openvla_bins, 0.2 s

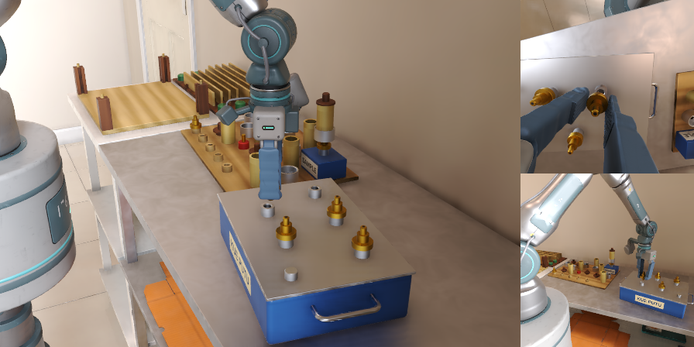R 19 18 975, 2 90 43, 7 -43 90, 30. Base. Camera 572, -1 -90 -43

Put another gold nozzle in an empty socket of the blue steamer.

125 131 130 129 129 127 4 128 128 128
